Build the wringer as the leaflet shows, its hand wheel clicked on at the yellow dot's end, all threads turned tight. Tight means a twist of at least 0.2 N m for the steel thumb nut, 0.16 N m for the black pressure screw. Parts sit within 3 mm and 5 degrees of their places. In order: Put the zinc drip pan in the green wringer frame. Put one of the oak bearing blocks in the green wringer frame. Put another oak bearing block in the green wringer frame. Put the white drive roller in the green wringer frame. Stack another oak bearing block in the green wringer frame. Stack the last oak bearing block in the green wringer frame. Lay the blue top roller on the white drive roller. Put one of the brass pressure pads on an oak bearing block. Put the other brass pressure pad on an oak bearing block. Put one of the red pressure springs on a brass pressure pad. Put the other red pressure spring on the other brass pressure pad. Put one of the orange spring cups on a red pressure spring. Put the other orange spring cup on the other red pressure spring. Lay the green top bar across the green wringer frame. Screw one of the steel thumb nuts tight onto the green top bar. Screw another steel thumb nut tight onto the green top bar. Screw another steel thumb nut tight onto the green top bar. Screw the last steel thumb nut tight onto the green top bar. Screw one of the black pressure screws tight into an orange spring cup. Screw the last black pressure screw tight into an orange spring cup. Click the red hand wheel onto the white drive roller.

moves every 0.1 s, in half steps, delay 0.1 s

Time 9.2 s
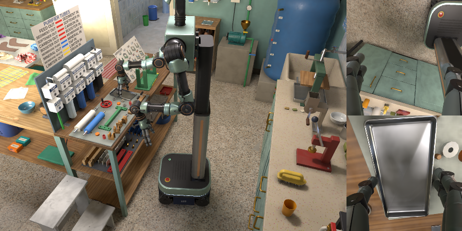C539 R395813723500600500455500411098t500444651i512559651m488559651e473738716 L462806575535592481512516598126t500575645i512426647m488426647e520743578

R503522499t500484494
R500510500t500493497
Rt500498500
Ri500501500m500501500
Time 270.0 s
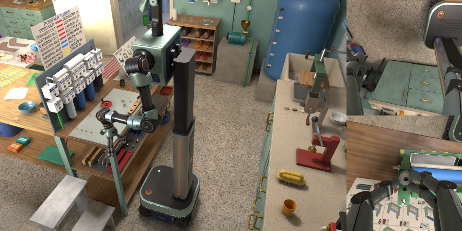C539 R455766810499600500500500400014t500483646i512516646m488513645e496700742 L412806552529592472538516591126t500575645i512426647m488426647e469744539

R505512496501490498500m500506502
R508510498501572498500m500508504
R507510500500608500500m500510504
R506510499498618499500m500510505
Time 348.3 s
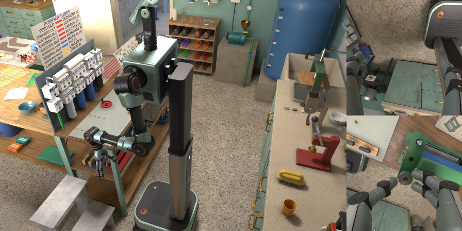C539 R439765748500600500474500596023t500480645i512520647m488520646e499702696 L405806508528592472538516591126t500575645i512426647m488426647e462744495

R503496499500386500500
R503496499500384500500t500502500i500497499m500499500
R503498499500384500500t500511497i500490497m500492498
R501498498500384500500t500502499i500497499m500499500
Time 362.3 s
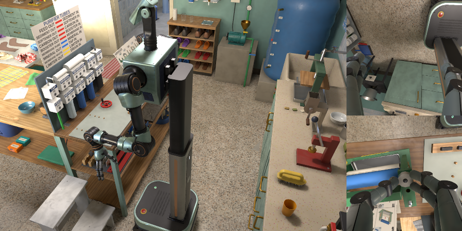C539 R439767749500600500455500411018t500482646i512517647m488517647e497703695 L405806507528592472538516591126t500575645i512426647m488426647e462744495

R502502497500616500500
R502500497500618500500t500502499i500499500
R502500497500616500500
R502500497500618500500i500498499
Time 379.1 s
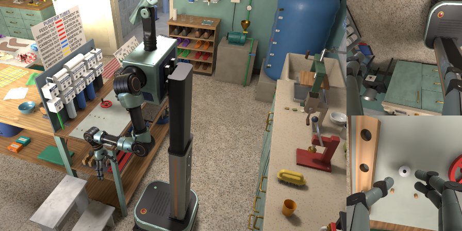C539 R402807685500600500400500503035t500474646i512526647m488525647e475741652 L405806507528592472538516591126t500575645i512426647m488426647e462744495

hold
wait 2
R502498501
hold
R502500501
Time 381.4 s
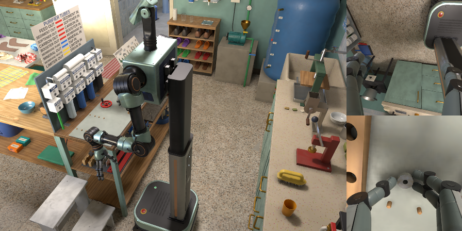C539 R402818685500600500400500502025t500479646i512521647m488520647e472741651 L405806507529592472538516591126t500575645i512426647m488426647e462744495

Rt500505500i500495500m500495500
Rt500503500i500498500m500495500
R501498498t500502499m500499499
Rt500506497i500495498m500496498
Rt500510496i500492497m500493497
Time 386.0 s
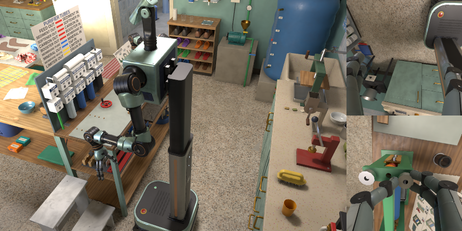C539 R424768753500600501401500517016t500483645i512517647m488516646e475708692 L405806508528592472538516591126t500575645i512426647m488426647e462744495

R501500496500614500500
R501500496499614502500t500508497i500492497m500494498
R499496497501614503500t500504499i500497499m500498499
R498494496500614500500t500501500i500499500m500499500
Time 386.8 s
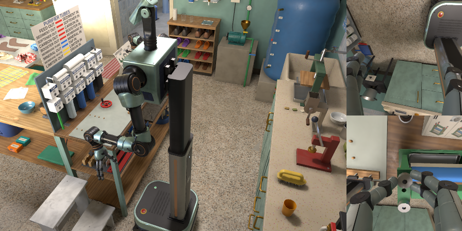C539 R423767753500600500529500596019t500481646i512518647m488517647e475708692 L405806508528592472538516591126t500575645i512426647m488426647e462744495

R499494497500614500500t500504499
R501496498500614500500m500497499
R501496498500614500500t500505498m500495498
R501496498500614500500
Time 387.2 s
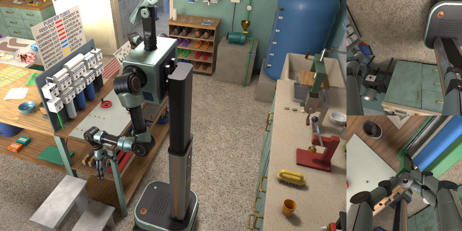C539 R423767753500600500591500541019t500481646i512518647m488518647e474708692 L405806508528592472538516591126t500575645i512426647m488426647e462744495

R501498498500614500500t500505498i500498499m500494498
R501498498502612501500t500505498
R501496498502600501500t500505498m500493498
R501496498500560500500m500492498
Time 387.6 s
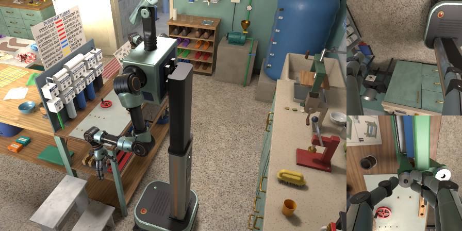C539 R423767753500600500592500460019t500482646i512517646m488518647e474708692 L405806508528592472538516591126t500575645i512426647m488426647e462744495

R499496497500518500500t500506498
R499496497i500497499m500491497
hold
R499496497500486500500t500502498i500500499m500494497
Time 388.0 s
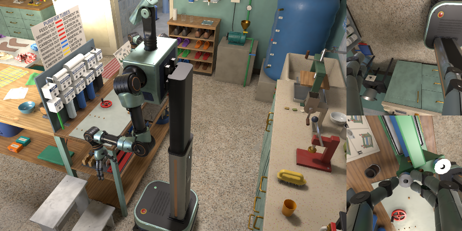C539 R423767753500600500584500445018t500482646i512518647m488518647e474708692 L405806508528592472538516591126t500575645i512426647m488426647e462744495

R501492496500444500500i500501500
R501488496500404500500
R502486497500390500500t500500499
R502488497500386500500t500497501m500498498
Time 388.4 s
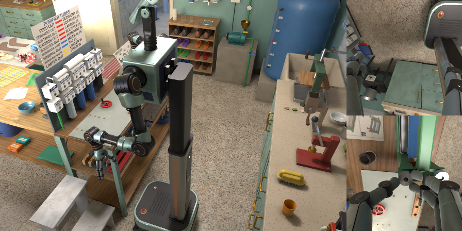C539 R422766753500600500600500491016t500484644i512519646m488515645e474708692 L405806507528592472538516591126t500575645i512426647m488426647e462744495

R503492499502384501500
R502496497500384500500t500497501m500502500
R503498495500386500500t500498501m500505502
R503496495500384500500t500498501i500501500m500506503
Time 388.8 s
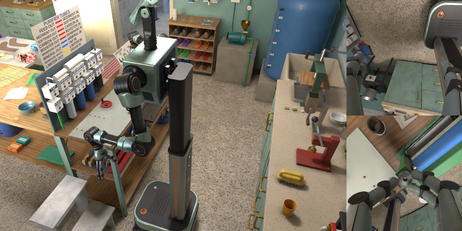C539 R423765753500600500572500569019t500481645i512519646m488514644e475708692 L405806508528592472538516591126t500575645i512426647m488426647e462744495

R505496496500386500500
R505496496500384500500
R505498496500386500500
R504498498501384498500
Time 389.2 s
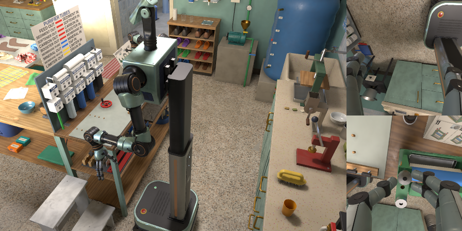C539 R423765753500600500495500600023t500479646i512520647m488519647e476708693 L405806508528592472538516591126t500575645i512426647m488426647e462744495

R504498498501386498500
R502496497500386500500
R503496499500384500500t500503499i500498499m500498499
R503496499500386500500t500512496i500491497m500491497
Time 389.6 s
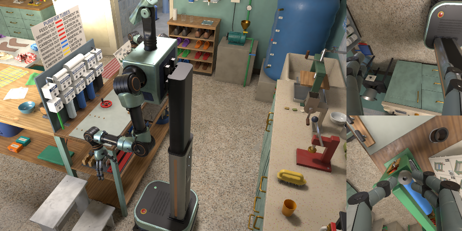C539 R423765753500600500422500562023t500479646i512520647m488519647e476708693 L405806508529592472538516591126t500575645i512426647m488426647e462744495

R503498499500386500500t500503499i500498499m500497499
R503498499500386500500t500512495i500491497m500490497
R503496499500384500500t500498501i500502501m500501501
R501496498500386500500t500507498i500495499m500495499
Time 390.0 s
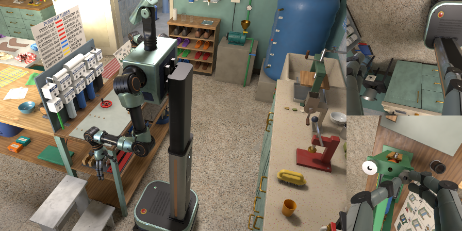C539 R424765753500600500402500482007t500489642i512513644m488512644e476707693 L405806508528592472538516591126t500575645i512426647m488426647e462744495

R500496500501386498500t500493503i500503502m500505502
R498498499501386498500t500494503
R499498497500386500500
R499500497500388500500i500502501
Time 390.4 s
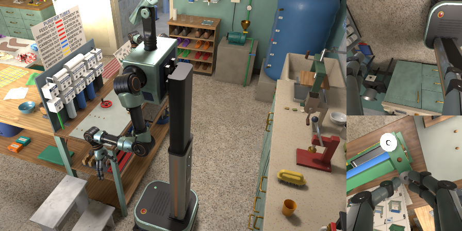C539 R423765754500600500449500414013t500484645i512515646m488515646e475707693 L405806508528592472538516591126t500575645i512426647m488426647e462744495

R499504497500386500500
R498508496500384500500
R502512497500398500500
R504512498500470500500
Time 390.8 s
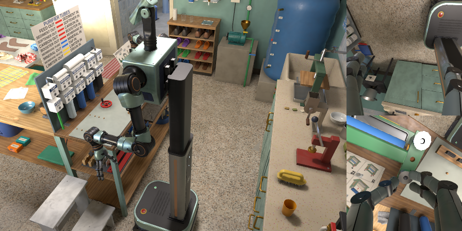C539 R422765753500600500530500404016t500483646i512515645m488516646e474707692 L405806507528592472538516591126t500575645i512426647m488426647e462744495

R506512502500558500500i500502502
R505510503500604500500
R503510499500614500500i500504504
R501510498502616501500i500506504
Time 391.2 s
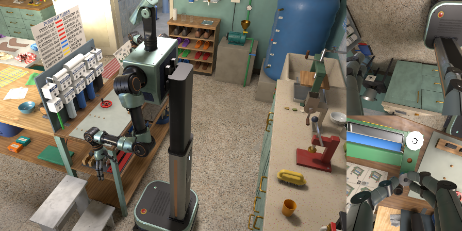C539 R424765754500600500491500400014t500483646i512513644m488516646e474707692 L405806507528592472538516591126t500575645i512426647m488426647e462744495

R499510497502618501500
R499512497500616500500i500508504
R498512499500618500500i500509505
R500512500500618500500i500510505
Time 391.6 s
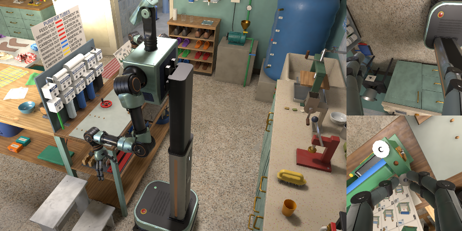C539 R424765753500600500419500442014t500483646i512512645m488516646e475707692 L405806507528592472538516591126t500575645i512426647m488426647e462744495

R500512500502618501500i500511505
R502512501502618501500i500513505
R503512499500620500500
R501512498500618500500i500514505
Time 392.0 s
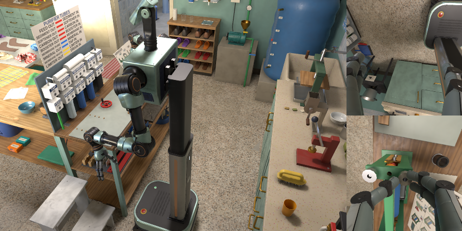C539 R424765753500600501403499523014t500483646i512512645m488516646e475708692 L405806507528592472538516591126t500575645i512426647m488426647e462744495

R500512500500618500500i500515505
R500512500500616500500i500516505
R501512498500616500500i500517505
R501512498498616499500i500518505
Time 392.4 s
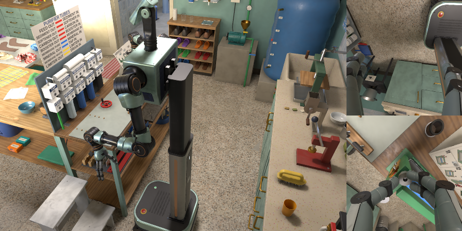C539 R423765752499600501454499589014t500483646i512512645m488516646e475708692 L405806507528592472538516591126t500575645i512426647m488426647e462744495

R502512501498616499500i500519505
R501512503498620499500
R501512503500618500500i500519505
R502512504500620500500
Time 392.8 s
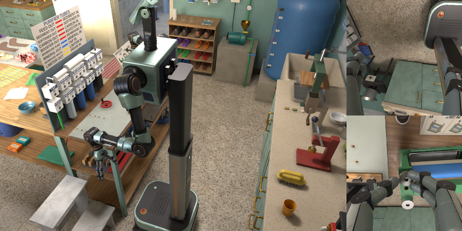C539 R423765752500600501537499593015t500483646i512514646m488517646e475708692 L405806507528592472538516591126t500575645i512426647m488426647e462744495

R502512504498616499500i500519505m500499500
R505514503497618501500i500520505
R505514503499618502500
R508514503498618499500
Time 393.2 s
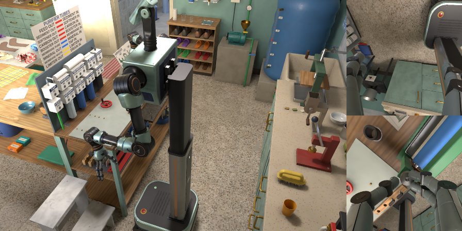C539 R422765753499600501594500534017t500483646i512515646m488518647e474708692 L405806507529592472538516591126t500575645i512426647m488426647e462744495

R508514503497616501500i500519505m500497500
R507514500497618501500i500519505
R507514500498588499500
R507514497498542499500m500498499
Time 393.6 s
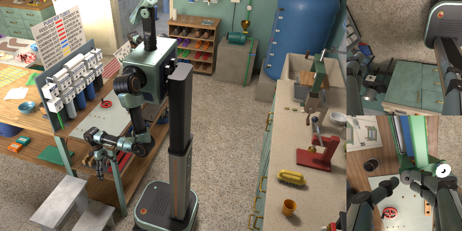C539 R422765753500600501588501453017t500483646i512516646m488517647e474707692 L405806507528592472538516591126t500575645i512426647m488426647e462744495

R507514497
Rm500498499
Rt500499500i500519505
R507510497499472502500t500496500i500523505m500502499
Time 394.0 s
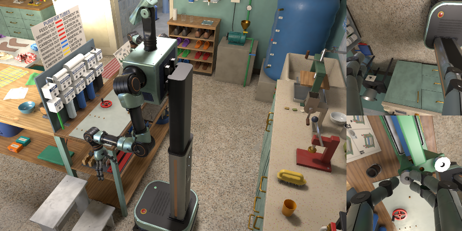C539 R422765754500600501584500445017t500483646i512516646m488517647e473707692 L405806507529592472538516591126t500575645i512426647m488426647e462744495

R505506496498426499500
R508504496498396499500i500523504m500503499
R504496498499388502500i500503500
R506496499500386500500i500494499m500502501
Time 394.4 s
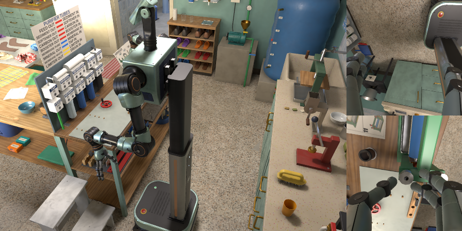C539 R422765753500600500600500499031t500479646i512536651m488519646e474708692 L405806507529592472538516591126t500575645i512426647m488426647e462744495

R502496497500384500500i500489498m500501501
R502496494500384500500i500488497
R503496495500386500500i500491497
R503496495500386500500i500494498
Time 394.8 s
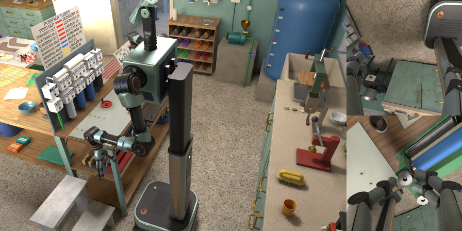C539 R423765753501600500567499574026t500479646i512524648m488520647e475708692 L405805508528592472538516591126t500575645i512426647m488426647e462744495

R503496495499384502500
R504498498500386500500
R504498498500384500500
R504498498500384500500
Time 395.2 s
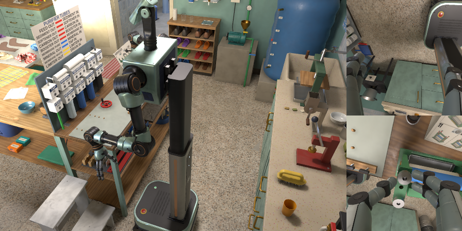C539 R423765753500600500487500599024t500479646i512520647m488520647e476708692 L405805508528592472538516591126t500575645i512426647m488426647e462744495

R504496498500388500500
R504496498500386500500t500504500i500496500m500496500
R504498498500386500500t500507498i500495499m500495499
R503498499500384500500t500503500i500497500m500497500
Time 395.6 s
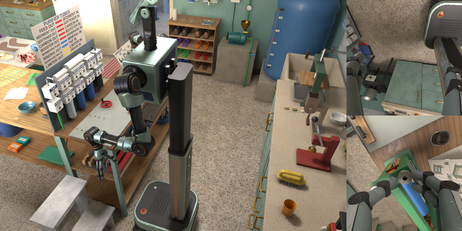C539 R424765753500600500417500556021t500481646i512519647m488519647e476708693 L405806508528592472538516591126t500575645i512426647m488426647e462744495

R503496499500384500500t500508497i500493498m500493498
R501496498500386500500t500499500i500499500m500500501
R500498500501386498500m500501500
R500498500501386498500t500496502i500502501
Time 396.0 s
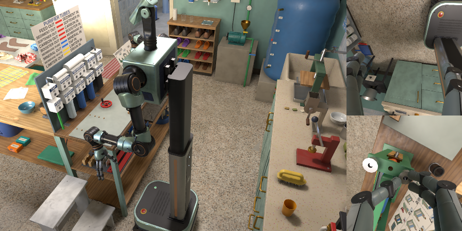C539 R424765753500600500403500475012t500486644i512514646m488514646e476707693 L405805508528592472538516591126t500575645i512426647m488426647e462744495

R501496498500384500500t500498501m500501500
R499496497500384500500
R499500497500384500500i500501500
R499502497500384500500
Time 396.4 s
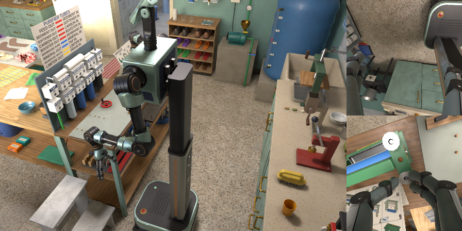C539 R423765754500600500456500410016t500483645i512516647m488516646e475707693 L405806508528592472538516591126t500575645i512426647m488426647e462744495

R499506497500384500500
R499508497500384500500
R499508497500422500500
R503506499502510501500
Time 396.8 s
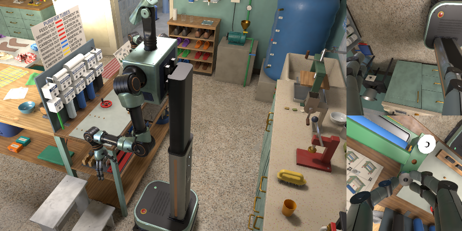C539 R423767753500600500536500407017t500483645i512517646m488516646e474707692 L405806507528592472538516591126t500575645i512426647m488426647e462744495

R504502501502582501500i500499500
R504502501500612500500
R503502499500618500500
R503502499500616500500
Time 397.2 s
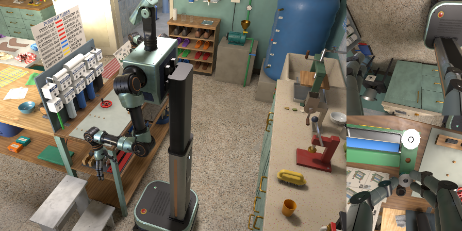C539 R423767754500600500481500402018t500482645i512517646m488517647e474708692 L405806507528592472538516591126t500575645i512426647m488426647e462744495

R504502498500616500500
R504502498502618501500t500501500i500499501
R501502498502618501500m500498500
R501502498500618500500
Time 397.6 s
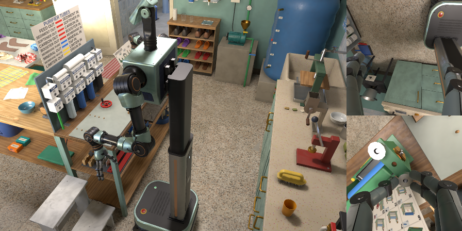C539 R424767753500600501414500448017t500482645i512516647m488517647e475708692 L405806507529592472538516591126t500575645i512426647m488426647e462744495

R502502497500620500500
R501502498500618500500
R503502499500616500500m500498500
R502502497500616500500t500502500
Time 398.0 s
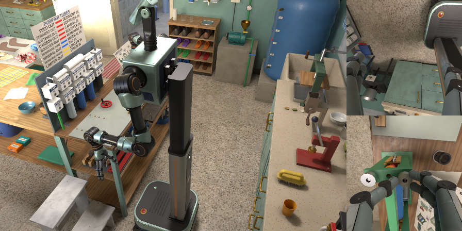C539 R423767753500600500405500532017t500482646i512516647m488516647e475708692 L405806507529592472538516591126t500575645i512426647m488426647e462744495

R502502497500616500500
R501502498500616500500
R501502498500618500500t500503499
R501502498502620501500i500501500
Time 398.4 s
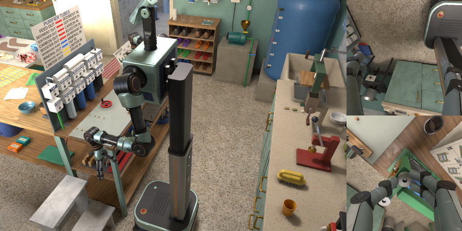C539 R423767753500600500461500592017t500482646i512516647m488516647e475708692 L405806507528592472538516591126t500575645i512426647m488426647e462744495

R501502498502618501500
R501502498500618500500m500498499
R501502498499618502500
R500502500500618500500t500503499
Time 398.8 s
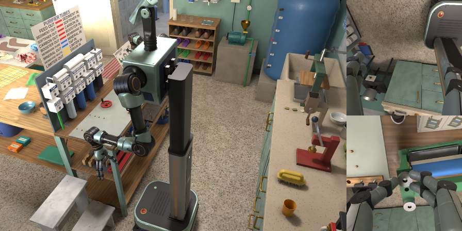C539 R423767753500600500544500590017t500482646i512516647m488516647e475708692 L405806507528592472538516591126t500575645i512426647m488426647e462744495

R500502500500618500500m500498499
R500502500500616500500
R500502500500618500500t500503499
R502502501502618501500
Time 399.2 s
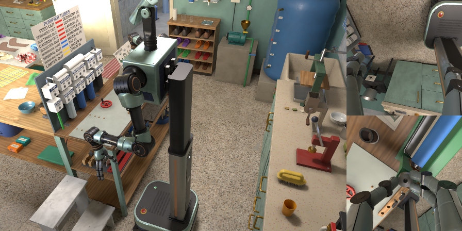C539 R423767753500600500596500526017t500483646i512517647m488517647e474708692 L405806507528592472538516591126t500575645i512426647m488426647e462744495

R502502501502620501500
R503502499500610500500i500499499m500497499
R503502499500568500500
R501502498500528500500m500496499
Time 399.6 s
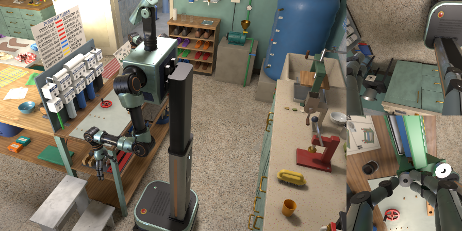C539 R423767753500600500586500449017t500483645i512517646m488517646e473708692 L405806507528592472538516591126t500575645i512426647m488426647e462744495

Ri500499500
hold
R501500498500494500500t500498499i500502500m500500499
R501496498500454500500i500503500
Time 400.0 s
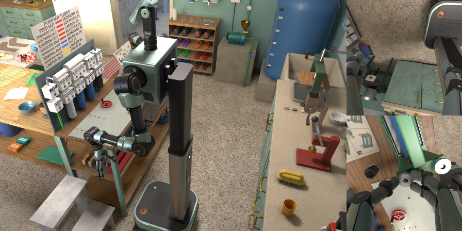C539 R423767753500600500584500446017t500483645i512517646m488517646e473708692 L405806507528592472538516591126t500575645i512426647m488426647e462744495

R502492497500412500500t500497499
R502488497500390500500t500498500i500502500m500501500
R503486502502386501500t500498501
R504488508502388501500i500497500m500502501
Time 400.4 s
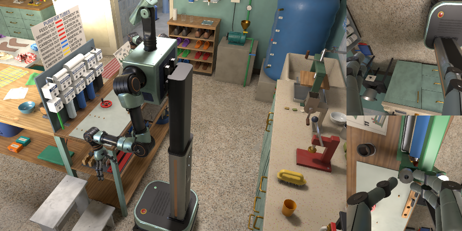C539 R422766752500600500600500508022t500480644i512522647m488518646e474708692 L405806507529592472538516591126t500575645i512426647m488426647e462744495

R504498501500386500500
R505498496500386500500i500499500
R503496492500386500500
R503494492500384500500
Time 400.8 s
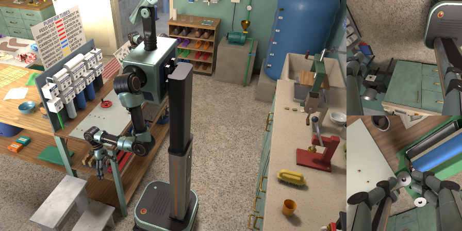C539 R423766753500600500561500580023t500479645i512520647m488519646e475708692 L405805508528592472538516591126t500575645i512426647m488426647e462744495

R503496495500384500500
R504498498500386500500
R504500498500384500500
R504498498500386500500
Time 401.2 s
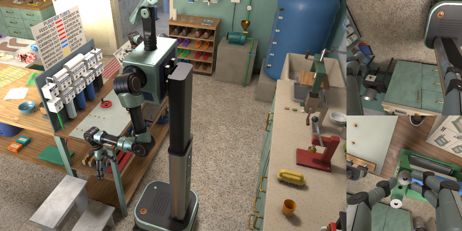C539 R423765753500600500479500598023t500479645i512520647m488519647e476708692 L405806508528592472538516591126t500575645i512426647m488426647e462744495

R503496499501386498500
R503496499501384498500t500501500i500499500m500499500
R504496498500386500500t500511497i500492498m500492498
R504496498500386500500t500502500i500499500m500499500
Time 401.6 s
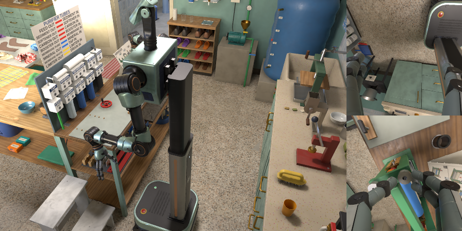C539 R424765753500600500413500549022t500480645i512519646m488519646e476708692 L405806508528592472538516591126t500575645i512426647m488426647e462744495

R503498499500384500500t500512496i500490497m500491497
R502498501500386500500t500499501i500500501m500500501
R500496500500388500500t500508497i500494498m500493498
R499496497500386500500t500494503i500503502m500504502
